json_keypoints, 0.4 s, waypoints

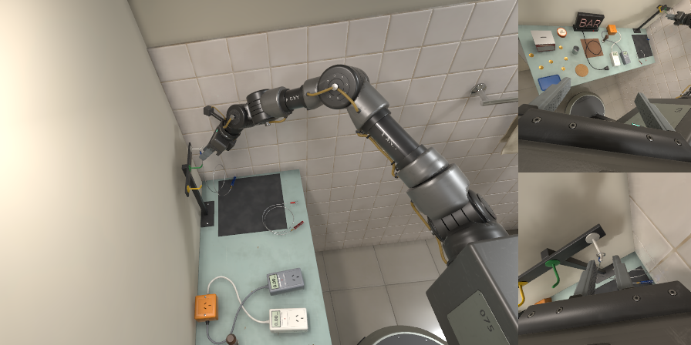R 632 -713 258, 70 -10 -71, -31 -93 -18, 28. L 314 221 482, 35 -58 -73, -54 -76 35, 110. Base. Camera 465 38 1065, 0 -62 -79, -99 13 -11
{"right": {"points": [548.2, -701.8, 343.7, 639.4, -690.7, 262.8, 624.4, -735.7, 254.1]}, "left": {"points": [271.6, 291.1, 570.1, 278.6, 171.4, 504.8, 349.3, 270.7, 459.8]}, "base": [0.0, 0.0, 0.000]}

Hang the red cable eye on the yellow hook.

{"right": {"points": [444.0, -656.0, 340.2, 520.4, -668.2, 245.3, 489.0, -703.9, 236.9]}, "left": {"points": [271.6, 291.0, 570.1, 278.6, 171.3, 504.9, 349.3, 270.6, 459.8]}}
